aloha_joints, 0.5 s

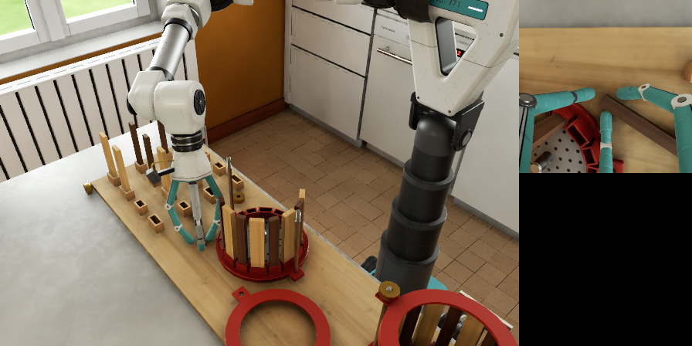R joints 90 46 -110 86 -81 55 -27, 592 -149 927, 14 26 -96, -44 -85 -29, 30, tips 0 -22 200, 19 12 199, -17 10 199. Torso joints 440. Base. Camera 906 454 1635, -48 -61 -62, -78 63 -2
[1.578, 0.809, -1.918, 1.502, -1.413, 0.954, -0.467, 0.17, 0.000, -0.022, 0.200, 0.019, 0.012, 0.199, -0.017, 0.010, 0.199, 0.440, 0.000, 0.000, 0.000]

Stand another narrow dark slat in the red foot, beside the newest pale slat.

[1.564, 0.801, -1.913, 1.488, -1.396, 0.956, -0.509, 0.10, 0.000, -0.015, 0.200, 0.015, 0.008, 0.199, -0.012, 0.007, 0.200, 0.440, 0.000, 0.000, 0.000]
